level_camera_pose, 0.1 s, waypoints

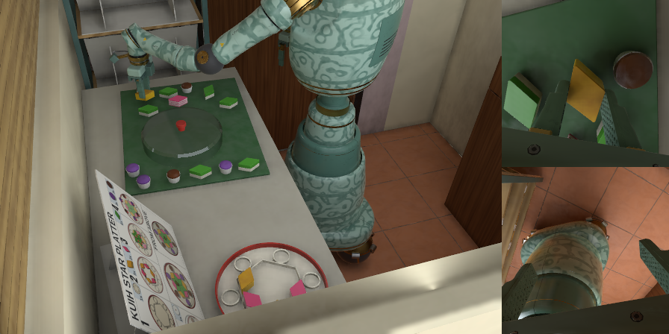R 157 1041 1821, -1 100 -1, 56 1 83, 110. L -375 983 1477, 0 100 0, 23 0 97, 35. Base. Camera 1034, 0 67 74, 100 0 0
R539760705499600499556501583110 L406746619500600500523500597035 B500500500

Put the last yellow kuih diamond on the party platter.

R539760705500600500556500583110 L407741618500600500524500597032 B499500500
